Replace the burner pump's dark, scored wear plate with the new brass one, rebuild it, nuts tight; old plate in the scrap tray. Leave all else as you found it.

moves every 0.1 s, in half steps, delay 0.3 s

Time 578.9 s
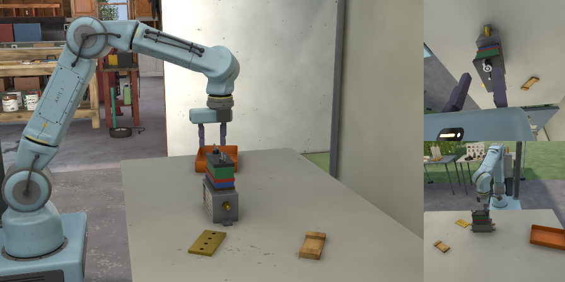C514 R507584546500600499598500522043e428513548

R464500494
R461500479
R479500468
R496500461
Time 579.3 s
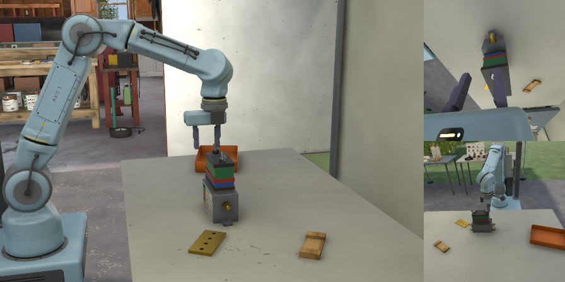C514 R503585550501600499598499522043e423511549

R514500464500500500500
R529500470
R536500488
R537500506
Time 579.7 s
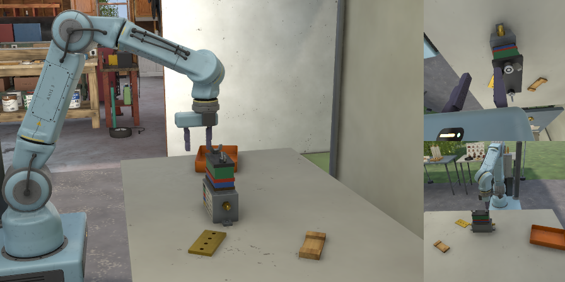C514 R498585544500600500598500522043e420509546

R531500521
R521500534
R504500539
R488500537
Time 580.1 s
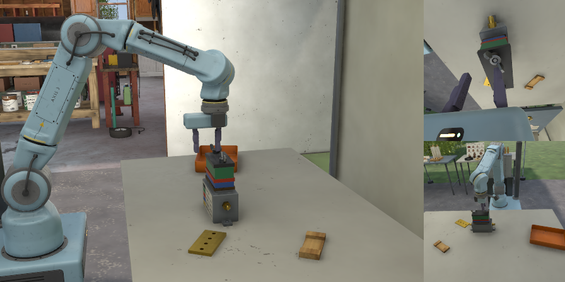C514 R505585541500600500598500522043e426512546

R473500530
R463500514
R458500495
R465500480
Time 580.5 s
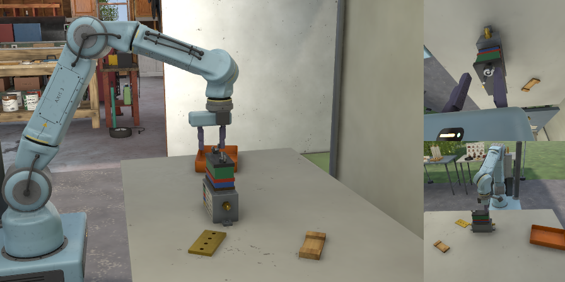C514 R506585548500600499598500522043e427513549

R479498468
R496500461
R514500464
R529500472
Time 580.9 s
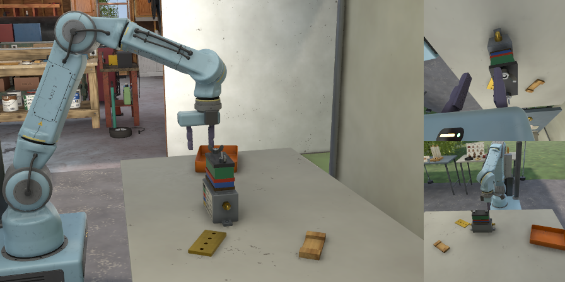C514 R499585548501600500598500522043e420509548

R536500490
R537500506
R533500520
R521500532
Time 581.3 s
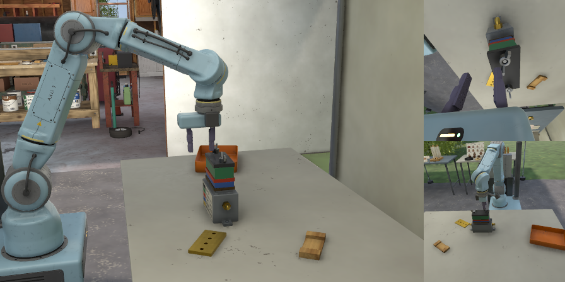C514 R501585541500600500598500522043e422510546

R502498539
R486500538
R473500530
R463500514
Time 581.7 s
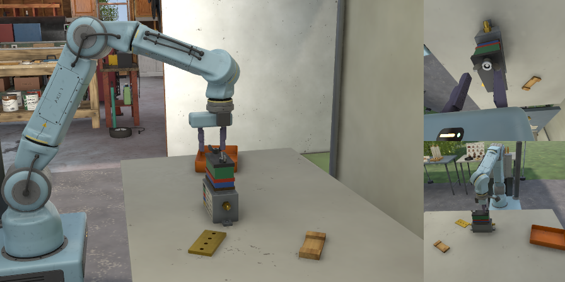C514 R508585544500600499598500522043e428513548

R458500495
R465498478
R481500466
R496500461
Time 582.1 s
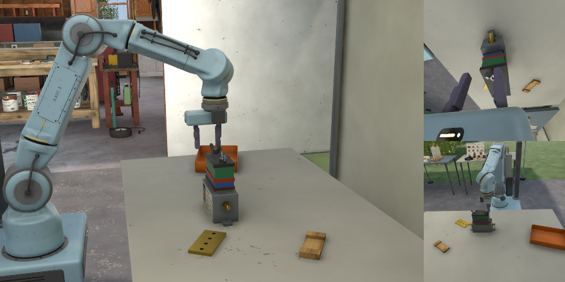C514 R503585550501600500598500522043e423511549

R514500464
R529500474
R536500488
R537500506
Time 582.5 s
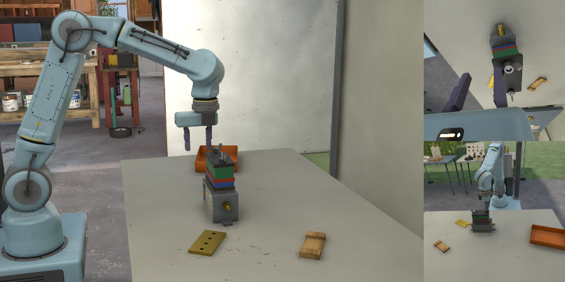C514 R499585544500600500598500522043e420509546

R531500519
R521500534
R502500539
R486500538
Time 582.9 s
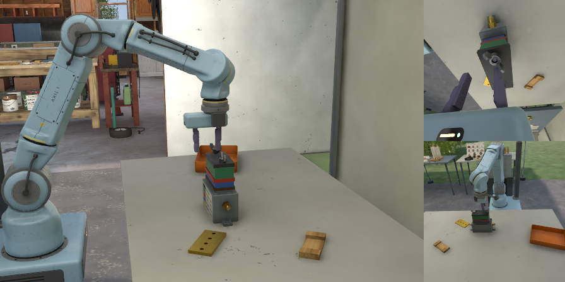C514 R505584541500600500598500522043e426512547

R473500528
R464498510
R463500492
R469500479
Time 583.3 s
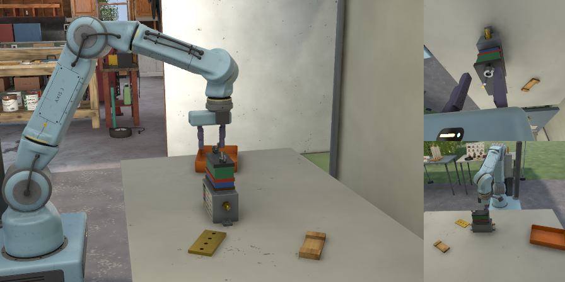C514 R506585548500600499598500522043e427512549

R483500469
R498500463
R514500466
R529500474
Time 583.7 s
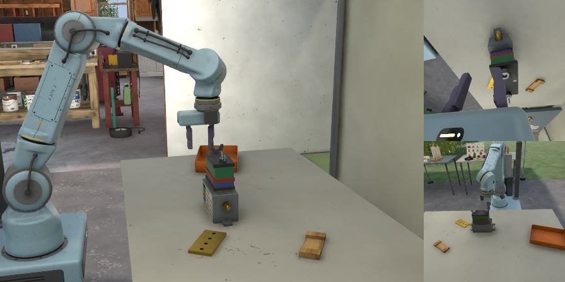C514 R499584548500600500598500522043e420509548

R536500490
R537500506
R527500521
R513500531
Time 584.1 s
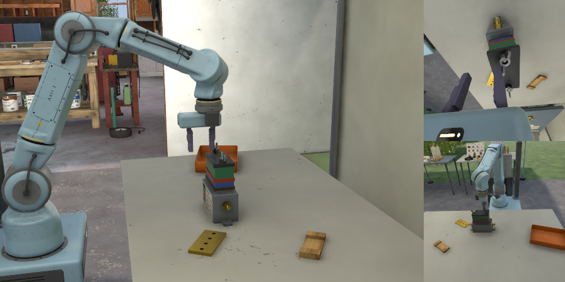C514 R501584541500600500598500522043e422510546

R504498527
R500500514
hold
hold
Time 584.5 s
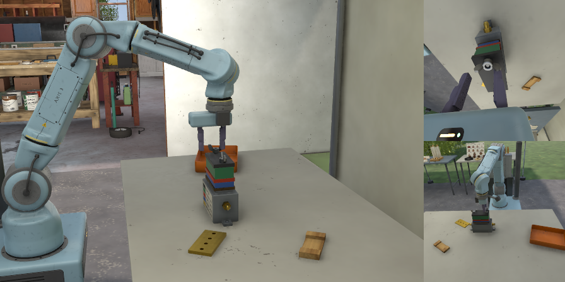C514 R507584544500600500598500522043e427513548

hold
R500500500500500500485
R498504500
R498510498
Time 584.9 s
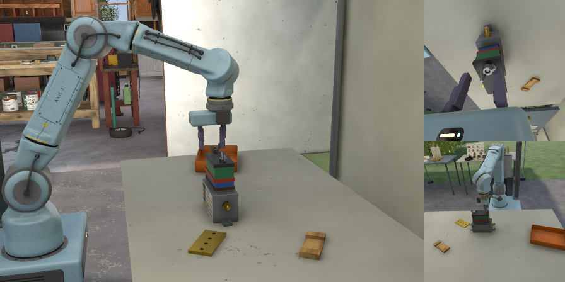C514 R507584546500600500598500522043e427513549

R496512497
R496510499
hold
R498504500
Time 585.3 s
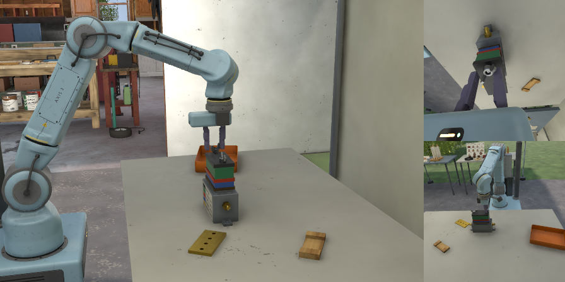C514 R507585546500600500598500522028e427513549

R498502500502500500494
R498502500
hold
hold
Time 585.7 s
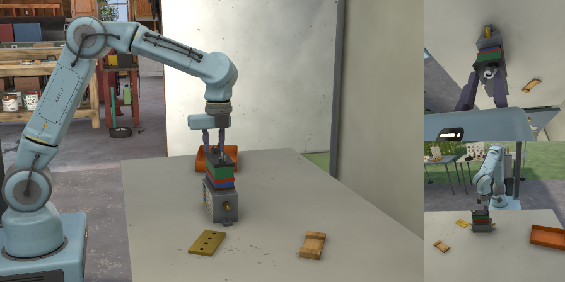C514 R507587546500600500598500522028e427513549

R498502500500500500486
hold
hold
hold
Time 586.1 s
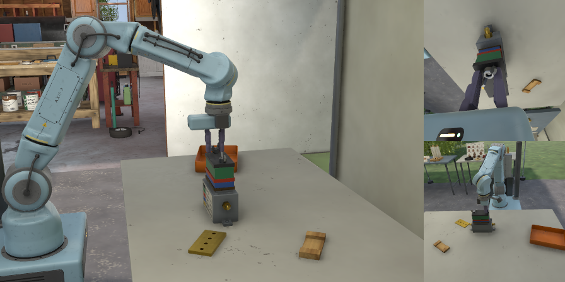C514 R507587546500600500598499522022e427513548

hold
hold
R500486500
R500470502
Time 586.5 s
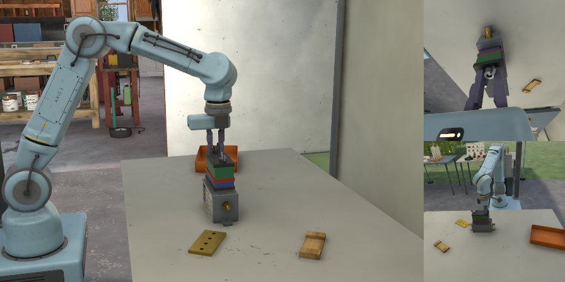C514 R506587546501600501598499522016e427513548

R499464516
R503472533
R505502554
R507536566
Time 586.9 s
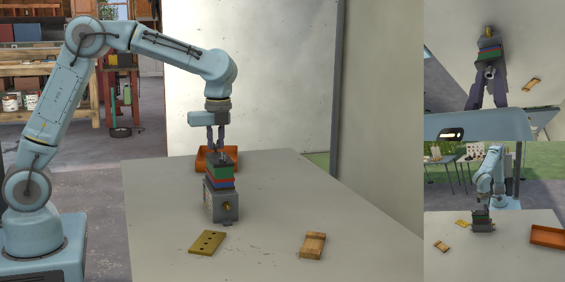C514 R506583546500600501598499522016e426512548

R507564568500502502500
R505574558
R504582549500500500500
R503590543
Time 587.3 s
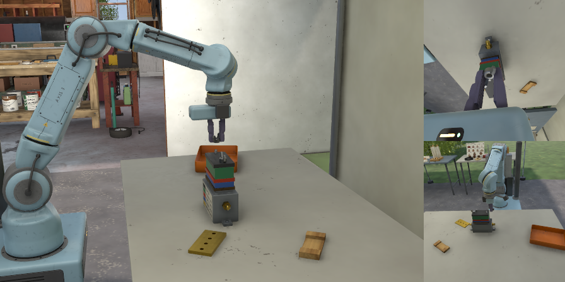C514 R507584557500600500598500522016e427513552

R503592533
R503590521
R502580512
R501564508
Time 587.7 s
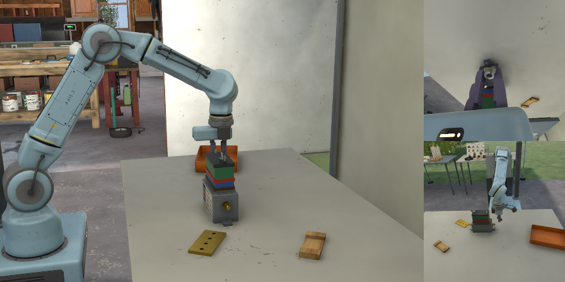C514 R508602568500600500598500521016e433518559

R499544504
R500530500
R500522500
R500518500
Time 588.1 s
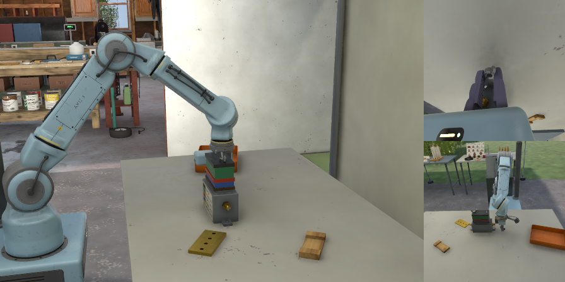C514 R508620572500600500598500521016e440523563

R500510500
hold
hold
R500500500500500500500
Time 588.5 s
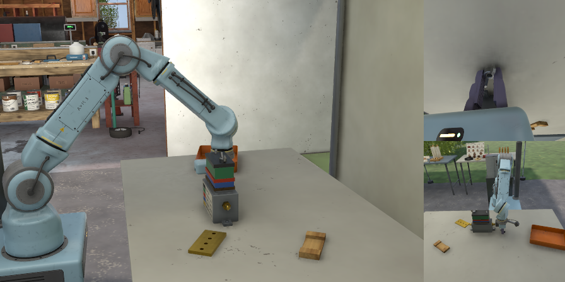C514 R509625572500600500598500521016e442525564

hold
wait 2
R500500500500500500512
hold
hold
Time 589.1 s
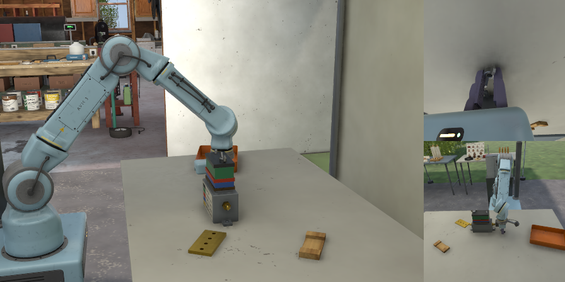C514 R509625572500600500598500521016e442525563

hold
hold
hold
R502498500
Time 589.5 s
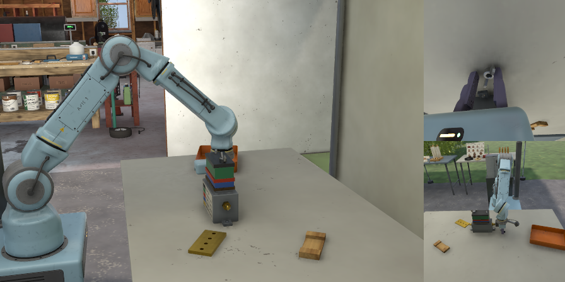C514 R509625572500600500598500521029e442525564

R506490501
R506474501
R504448499
R501424494
R501414484
R500406474500500500513
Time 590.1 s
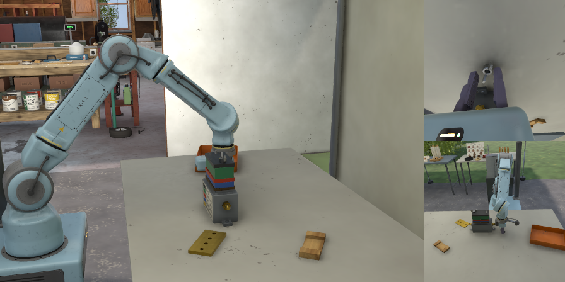C514 R509621572500600500598500521029e442525563

R503408460
R502414450
R502422439
R503428432
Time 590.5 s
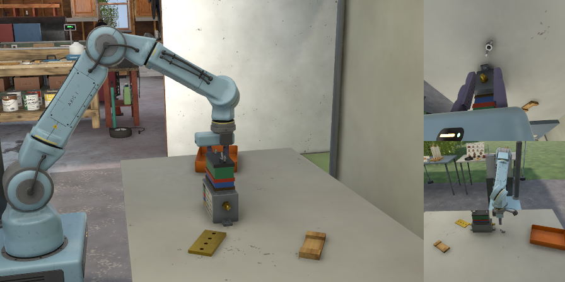C514 R510601568500600500598499521037e435519559

R504438426
R504446417
R504454414
R504468412
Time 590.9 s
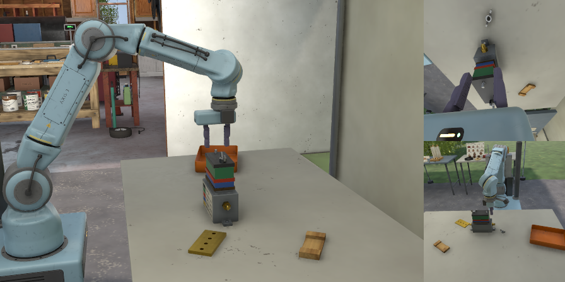C514 R510584554500600500598500521042e430515552

R504488414
R503508432
R503524460
R501526482
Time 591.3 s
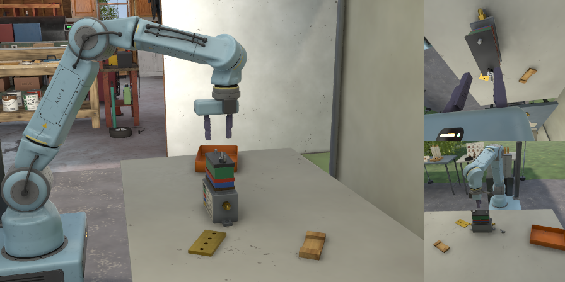C514 R511575535500600500598500521042e430514545

R501514496
R500504500
hold
hold
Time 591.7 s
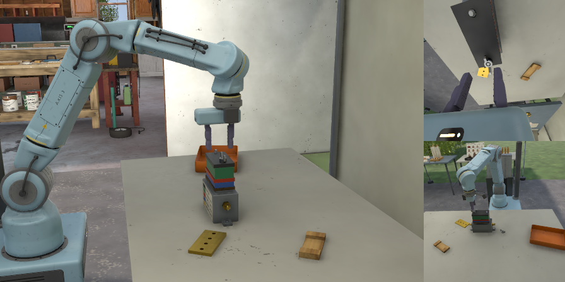C514 R512580527500600500598500521042e432515542

R488504498
R475506494
R463508492
R459514491
R472520495
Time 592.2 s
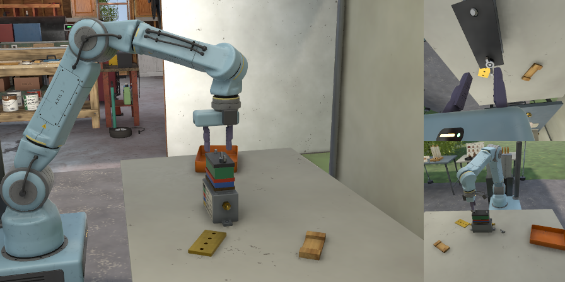C514 R510580526500600500598500521042e431514542

R490522496
R507514485
R516504474
R528500480
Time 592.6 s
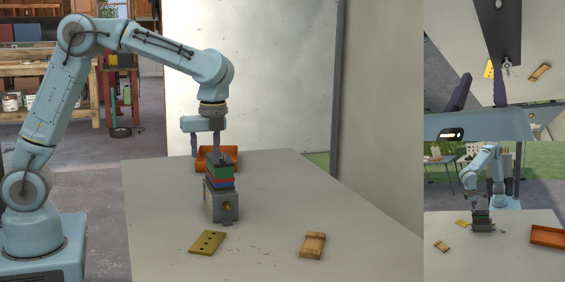C514 R503584525500600500598500521042e425511541

R535500496
R535500512
R533500524
R515500535
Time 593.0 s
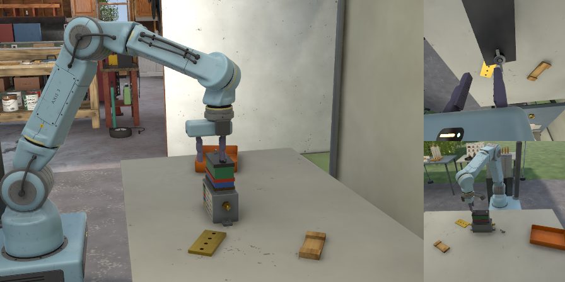C514 R507585521500600500598500521042e429513540

R498500538
R482500536
R471500526
R464498508
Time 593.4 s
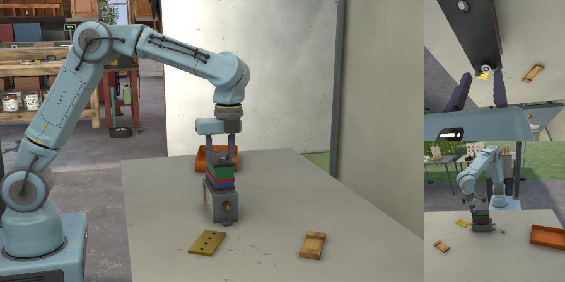C514 R512585526500600500598500521042e433515542

R461498491
R469500477
R481500466
R500500464
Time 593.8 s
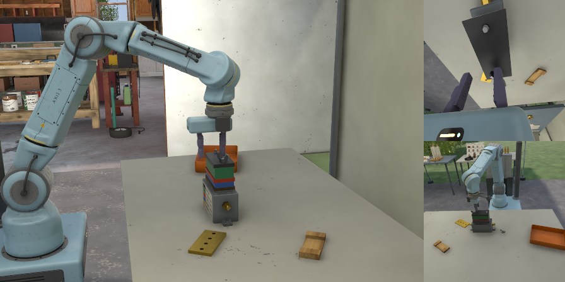C514 R506585530500600500598500521042e428513543

R514500464
R529500474
R536500488
R535500508
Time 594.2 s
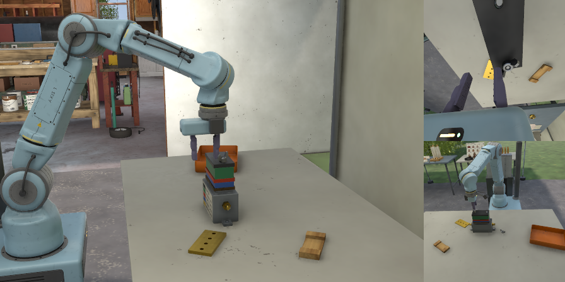C514 R503585524500600500598500521042e426511541

R531500521
R519500532
R504500537
R486498536
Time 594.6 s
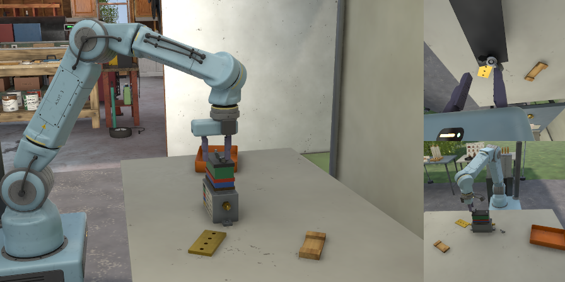C514 R510585522500600500598500521042e432515541

R473500530
R465500515
R464500496
R467500480
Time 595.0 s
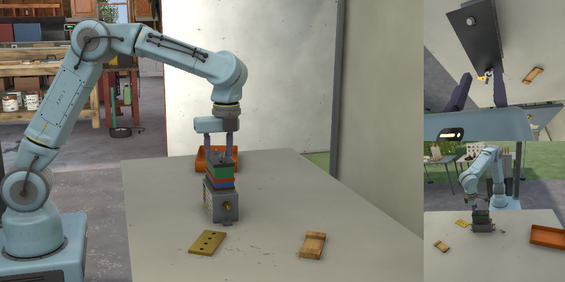C514 R510585529500600500598500521042e432515543

R477500470
R494500463
R508498463
R525500470
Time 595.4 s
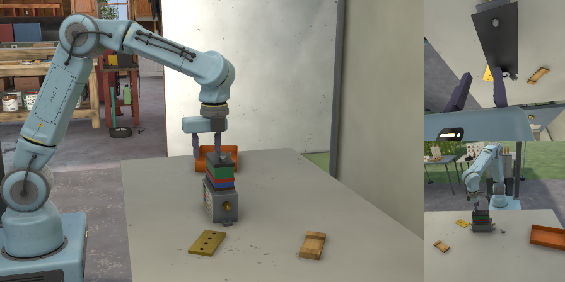C514 R503585528500600500598500521042e426511543

R535500484
R536500502
R534500516
R523500530
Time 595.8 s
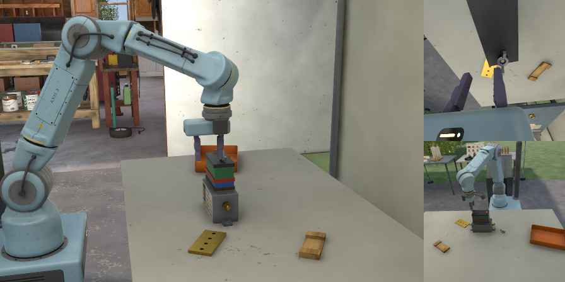C514 R506585521500600500598500521042e428512541

R508500538
R490498537
R479500531
R466500519
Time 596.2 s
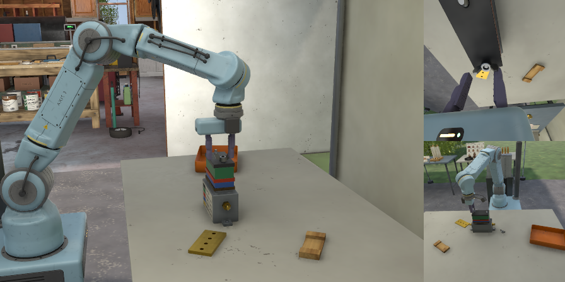C514 R512585525500600500598500521042e433515542

R463500502
R464500484
R474500471
R488500464
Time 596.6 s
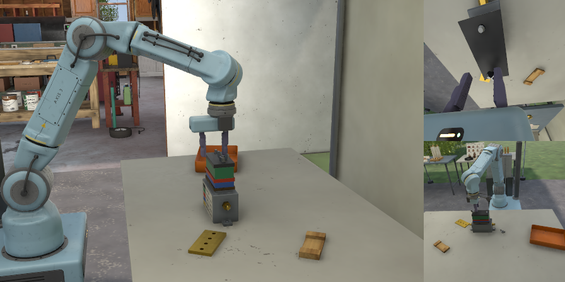C514 R507585530500600500598500521042e429513544

R504500462
R522500467
R533500483
R537500498
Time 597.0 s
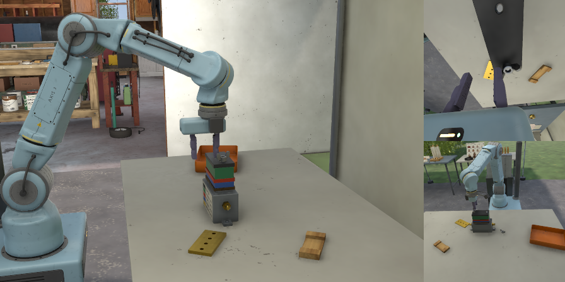C514 R503584524500600500598500521042e425511542

R532498513
R520500526
R507500532
R503500521
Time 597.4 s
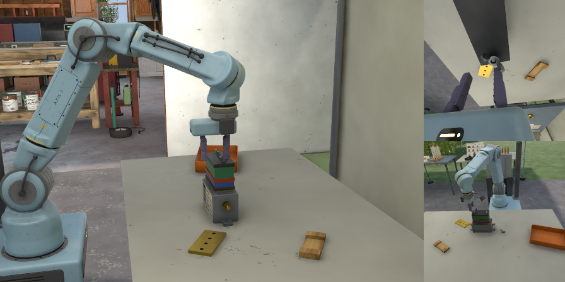C514 R510584522500600500598500521042e431514541

R501500506
hold
hold
R496510499500500500487
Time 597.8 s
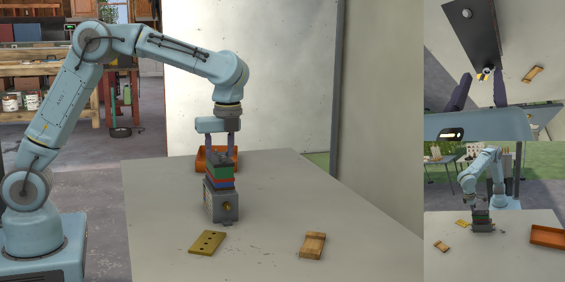C514 R512584527500600500598500521042e433515543

R492516499500500500480
R494512499
hold
hold
R500500500500500500487
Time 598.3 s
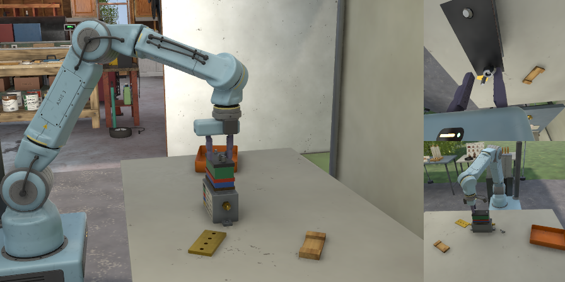C514 R511586527500600500598500521032e433515543

hold
hold
hold
hold
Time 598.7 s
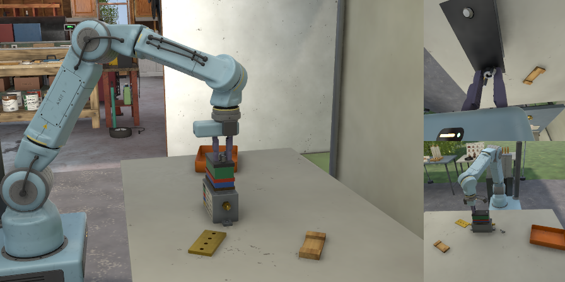C514 R511587527500600500598500521018e432515543

hold
R498484500
R495470495
R475472480
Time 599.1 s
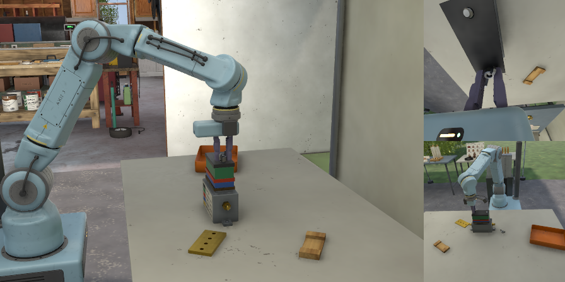C514 R511587527500600500598500521016e432515543

R455488464
R439516453
R435546451
R440570456
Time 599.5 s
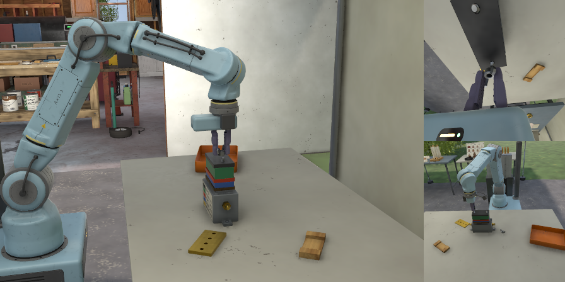C514 R508582525500600500598500521016e430513542

R452582462
R464590470
R473594479
R482596487498500500500
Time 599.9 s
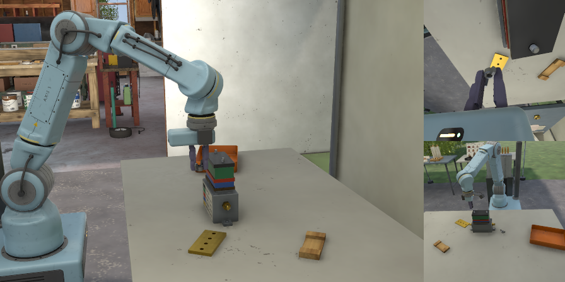C514 R495591514500600501598500521016e422510538

R489590492
R495568495
R498548498
R500532500
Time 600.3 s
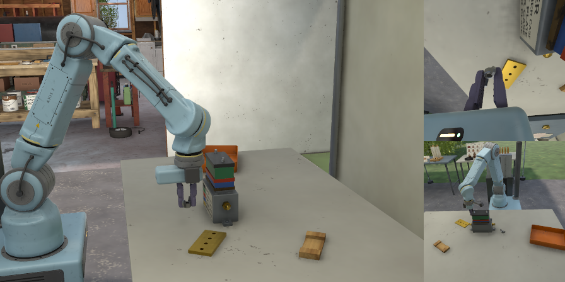C514 R488612509500600500598500521016e428512536

R500520500
R498510500
hold
hold
